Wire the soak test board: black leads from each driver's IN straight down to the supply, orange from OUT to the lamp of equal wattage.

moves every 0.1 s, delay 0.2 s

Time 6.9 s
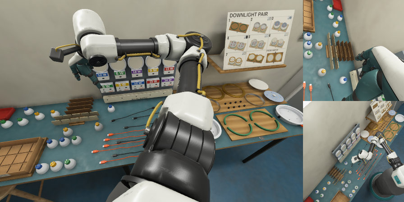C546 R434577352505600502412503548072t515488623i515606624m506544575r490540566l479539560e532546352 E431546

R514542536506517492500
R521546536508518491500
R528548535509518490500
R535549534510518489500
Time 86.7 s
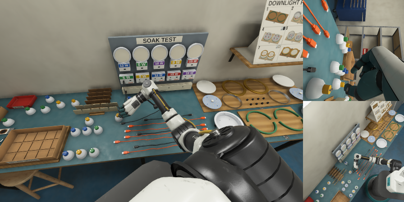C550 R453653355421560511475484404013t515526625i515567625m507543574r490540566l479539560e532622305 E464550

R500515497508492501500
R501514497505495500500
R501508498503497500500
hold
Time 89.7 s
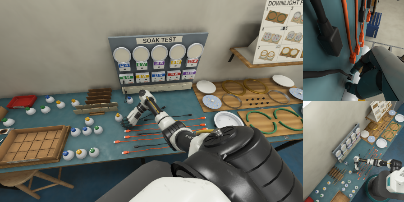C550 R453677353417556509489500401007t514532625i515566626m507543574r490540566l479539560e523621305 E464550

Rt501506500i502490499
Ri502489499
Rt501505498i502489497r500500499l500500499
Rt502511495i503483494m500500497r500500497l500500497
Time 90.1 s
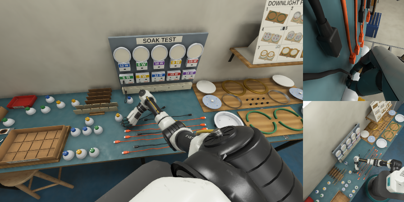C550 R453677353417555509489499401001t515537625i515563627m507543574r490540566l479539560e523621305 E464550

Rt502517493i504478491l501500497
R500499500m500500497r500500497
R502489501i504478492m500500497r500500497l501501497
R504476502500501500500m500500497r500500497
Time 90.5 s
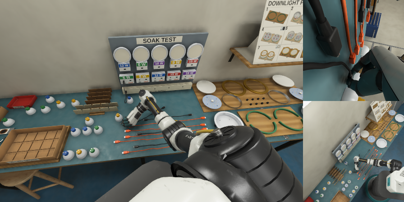C550 R453677353417555509489499401000t515539624i515561626m507543571r490540564l479539557e523621305 E464550

R510465507500505500500t501511496i502485495m500500497r500500497l500500498
R517463512500510500500t501509497i502487496m500500497r500500497l500500498
R522466518500514500500t501512496i502485495m500500497l500500498
R524471521500517500500t501514495i502483494m500500497r500501498l500501498
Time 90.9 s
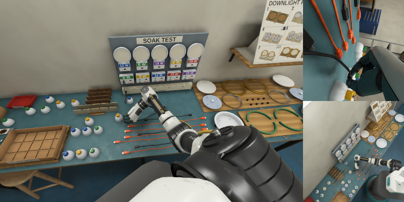C550 R456667355418556513484500401000t515538624i516560626m507544568r490540560l479540554e529623304 E464550

R524478522501519500500t501516494i502482493m500500497
R523484522501519500500t502517493i504480492m500501498r500501499l500501499
R523488523500519499500m500501498r499501499l500501499
R523491523500519499500t501511496i502485495
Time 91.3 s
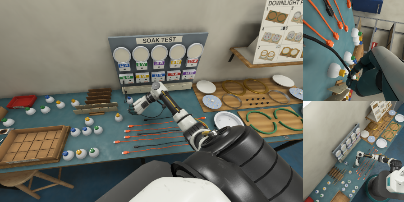C550 R466656365425556533460500408000t515538624i515560626m507544564r490541558l479541552e545621303 E464550

R522494522501519500500t501507498i500490497r500501499
R522497523501520500500t501509498i500489497r500502499
R522499523501520500500
R523500523501519500500t501509498i502490497
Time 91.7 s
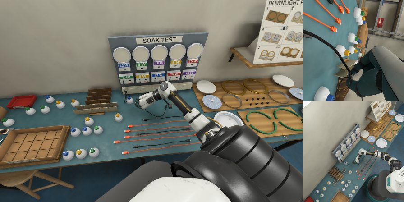C550 R477654376437557553436501423000t515537624i515560626m507545563r490542557l478542551e558618302 E464550

R523502523501519500500t501510497i502487496
R523504524501519500500t501508497i502489496
R523507524501519500500t501510496i502488496
R523508525501520501500t501512495i502486495
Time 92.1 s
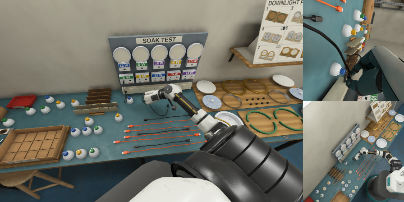C550 R487654387455557569417501444000t515538625i516560627m507545563r490543556l478542551e565616300 E464550

R523511526501520501500t501514495i503485495
R522514527502519501500t501515495i503483494
R518515527502517501500t501517494i503481493
R514515526501514500500t501517494
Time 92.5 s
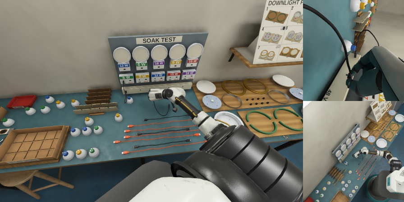C550 R498659399475556579405500469000t516538624i516560626m507545563r490543556l478542551e566616298 E464550

R508511522501510499500i503480493
R503507516500506499500
R500503508500503500500
Rt501512496i501485494
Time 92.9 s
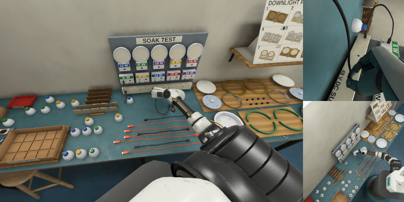C550 R504665410489554583401500487000t515538624i516560627m507545563r490543556l478542551e559619300 E464550

Rt501507498i500489496
hold
Ri502490497
Rm500500501
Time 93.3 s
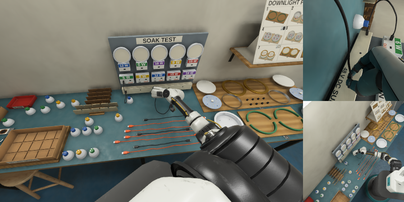C550 R504666411491554583401500489000t515538624i515560626m507545563r490543556l478542551e557619301 E464550

hold
hold
hold
hold
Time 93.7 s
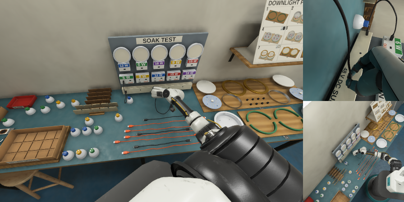C550 R504666411491555583401500489000t516537624i516560626m507545563r490543556l478542551e557619301 E464550

hold
hold
hold
hold
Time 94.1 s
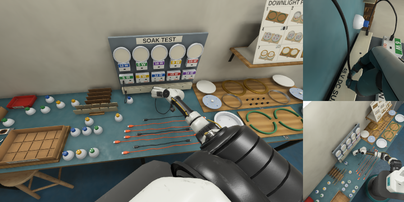C550 R504666411491555583401500489000t516537624i516560626m507545564r490543556l478542551e557619301 E464550

hold
hold
hold
hold
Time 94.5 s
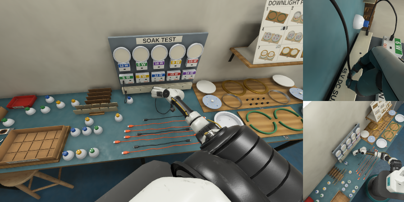C550 R504666411491555583401500489000t516537624i516560626m507545564r490543556l478542551e557619301 E464550

hold
hold
hold
hold
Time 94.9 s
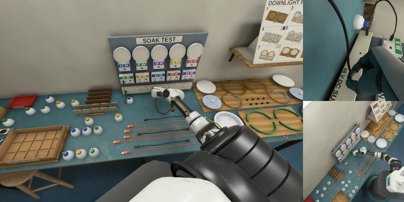C550 R504666411491555583401500489000t516537624i516560626m507545564r490543556l478542551e557619301 E464550

hold
hold
hold
hold
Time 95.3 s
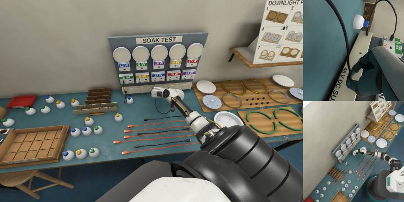C550 R504666411491555583401500489000t516537624i516560626m507545564r490543556l478542551e557619301 E464550

hold
hold
hold
hold
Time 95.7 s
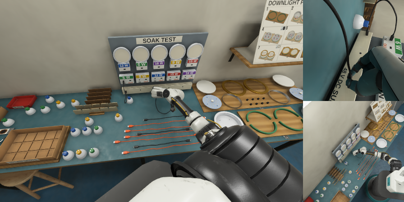C550 R504666411491555583401500489000t516537624i516560626m507545564r490543556l478542551e557619301 E464550

hold
hold
R500497502501504500500t501509497i501489497
R500497505502508500500t501510497
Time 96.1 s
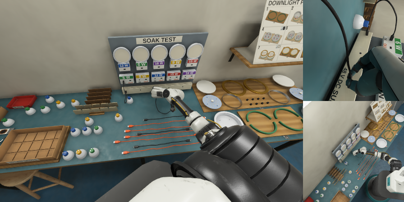C550 R504666411491555583401500489000t516537624i516560626m507545564r490543556l478542551e557619301 E464550

R498497505502506500500i501488496m500500499
R498497504
R499497506
R500498506
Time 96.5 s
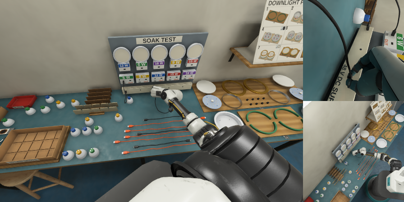C550 R504665413497553585400500496000t516538624i515560626m507545563r490543556l478542551e554620300 E464550

R499498504
Rt501512496i502487496
R500498501t501514495i503485495
Rt501516494i503483494
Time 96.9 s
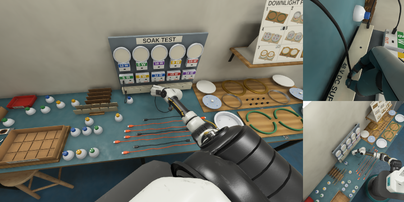C550 R504665415497553585400500496000t516537624i516559626m507545563r490543556l478542551e553620302 E464550

Rt501518493i503481493
Rt501519493i503479492
Rt501520492i503478491
hold
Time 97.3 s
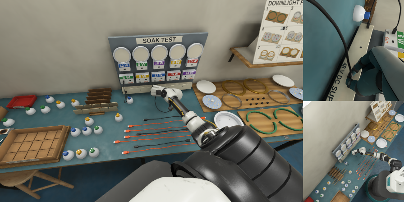C550 R504665415496553585400500496000t516538624i516559626m507545563r490543556l478542551e553620302 E464550

hold
hold
hold
hold
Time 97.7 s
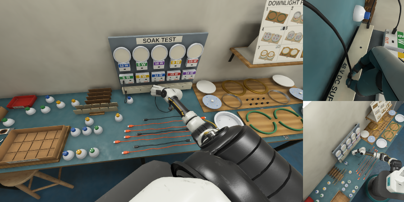C550 R504665415496553585400500496000t516538624i515559626m507545563r490543556l478542551e553620302 E464550

hold
hold
hold
hold
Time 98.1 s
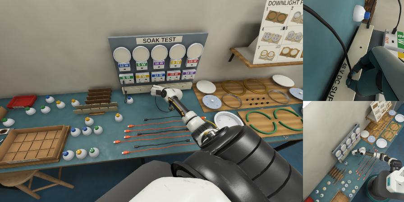C550 R504665415496553585400500496000t516538624i516559626m507545563r490543556l478542551e553620302 E464550

hold
hold
hold
hold
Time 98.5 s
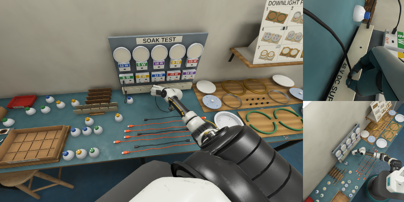C550 R504665415496553585400500496000t516538624i516559626m507545563r490543556l478542551e553620302 E464550

hold
hold
hold
hold
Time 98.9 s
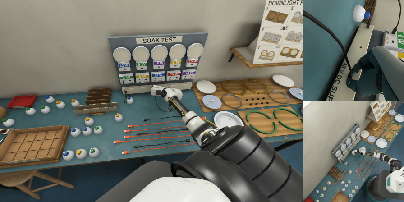C550 R504665415496553585400500496000t516538624i516559626m507545563r490543556l478542551e553620302 E464550

hold
R500498501
R501499504t502528487i506470486
R502499506t502531485i506467483
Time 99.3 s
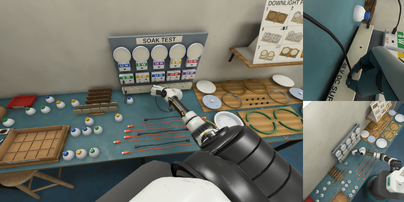C550 R504665415496553585400500496000t516538624i516559626m507545563r490543556l478542551e553620302 E464550

R502498508
R501498508
R501498508
hold
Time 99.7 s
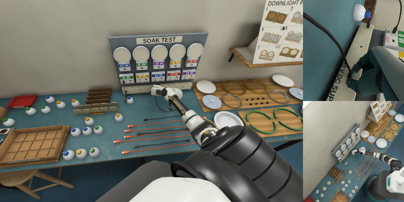C550 R505666417496553585400500496000t516539624i516559626m507545563r490543556l478542551e553619304 E464550

hold
hold
hold
hold
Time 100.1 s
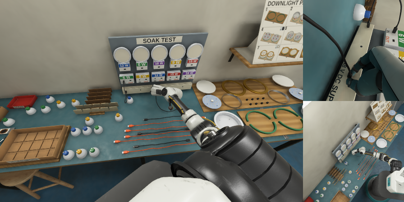C550 R505666417496553584400500495000t516539624i517559626m507545563r490543556l478542551e552619305 E464550

hold
R501497505
R500497502
R500497505
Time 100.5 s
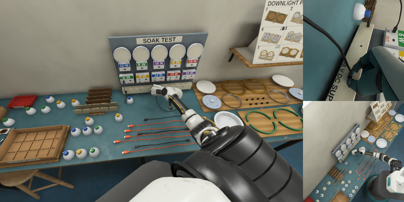C550 R505666418496553585400500495000t514539624i517559626m507545563r490543556l478542551e552619305 E464550

R500497508
R500497508
hold
Rt505530485
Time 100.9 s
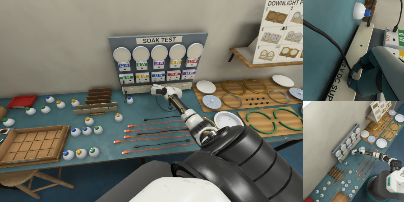C550 R504666418496554584400500495000t514539624i517559626m507545563r490543556l478542551e552619305 E464550

hold
hold
R501497505t504523490i504474489
R500498503t501508497i501491497
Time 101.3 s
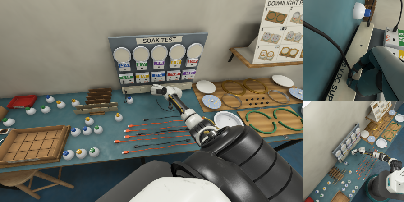C550 R504666418496554584400500495000t515539624i517559626m507545563r490543556l478542551e551619306 E464550

R500498501t500499500i501501500
R500497500500500500500t500497500i501503500
Rt500495500i500504500
R500497498t500489500i499508499m500499505r500499502l500499501
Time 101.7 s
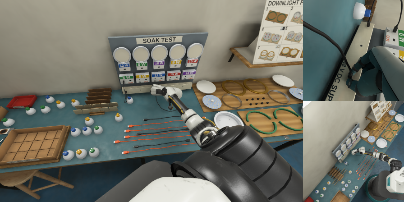C550 R505665417496553585400500496000t515538624i517561626m507545563r490543556l478542551e552619305 E464550

R500495496i498508499m500498507r500498506l500498505
R499494493t500494500i498505499m499499509r500499504l500499504
R499492489i499500500m499500506l500499503
R500490485i500498500m499501504r500500502l501500502
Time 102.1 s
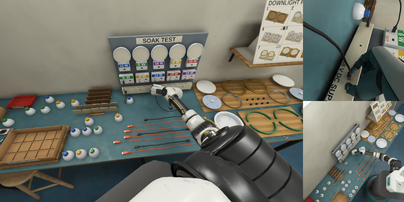C550 R505665416496553584400500495013t515528624i515569625m507543568r490541560l478540554e553619304 E464550

R503488482500501500500i500497500
R507486479499504500500r500500502l501500502
R512485477497509499500m500500501r500500502l500500502
R516485478496513498500r500500502
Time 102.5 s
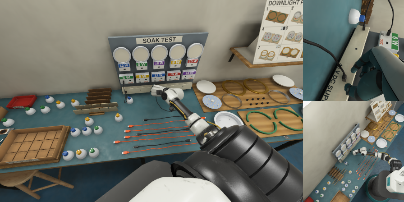C550 R506661410497554584400500497014t515527624i515568625m506543573r490541562l479540557e557620299 E464550

R518487481496516498500r500500502l500500502
R519489484497518499500
R519491486498519499500r500499501
R519493487499520499500r500499501
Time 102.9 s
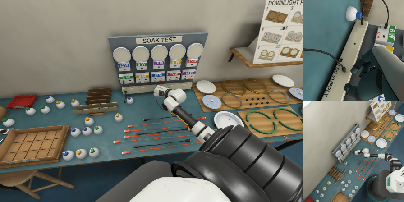C550 R513656402514558580401502516013t515527624i515567625m506543574r490541565l478539559e564621290 E464550

R518494488500520499500
R517494488500519499500
R518494488501519499500
R518496489501520499500
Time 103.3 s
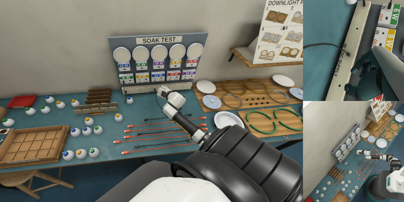C550 R523653396536559572410504543013t515527624i515567625m506543574r490540566l478539560e566623284 E464550

R518498488502520499500
R517497488502519499500
R518499488502519499500
R518500489503519500500
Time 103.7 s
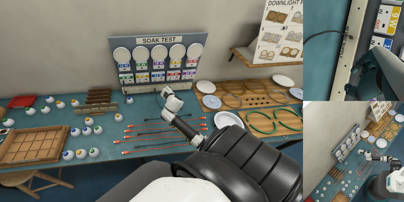C550 R531652391556558560425503566013t515527624i515567625m506543574r490540566l479539560e564625280 E464550

R518503488503519500500
R518506488502518499500
R516510490501516499500
R513514491501514500500
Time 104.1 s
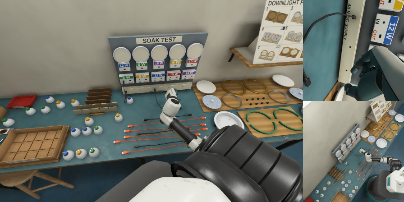C550 R540653385570556544446501584013t515527624i515567625m506543574r490540566l479539560e562627277 E464550

R509516493501510500500
R505516495500506500500
R502509498
R500502499500501500500
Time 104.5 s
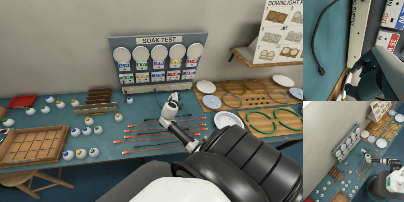C550 R546660381577556532462499593013t515527624i515567625m506543574r490540566l479539560e558628276 E464550

hold
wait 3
R499499500
R498499501
hold
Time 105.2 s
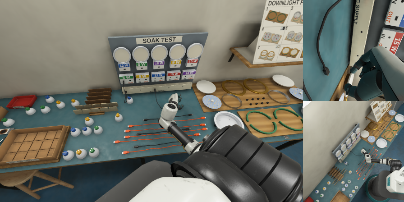C550 R546662381577556530464500593013t515527624i515567625m506543574r490540566l479539560e557629276 E464550

R499498500
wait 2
R500510500t500502500i500497500
R500521500500499500500t502512497i502487497m500500498r500500498l500500498
R500528500t501505499i501495499m500501500r500500499l501500500
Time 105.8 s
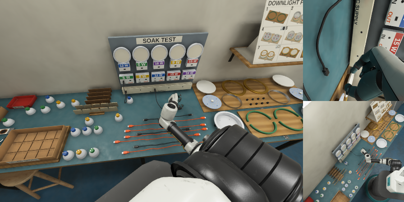C550 R546662382577556530464500593013t515527624i515567625m506543574r490540566l479539560e557629276 E464550

R500528500500498500500t502514497i502487496m500500498r500500498l501500498
R500524500t499494502i498507502m500500502r500500501l500500501
R500516499i498508502
R499508499t499489502i498511502
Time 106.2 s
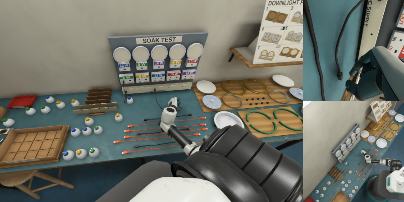C550 R546672382577556531462500593000t516535622i517558623m506544573r490540565l479539559e554630275 E464550

Rt501495501i500504501r500500501
Ri500503501
Ri500503501
Rt501506500i500497500
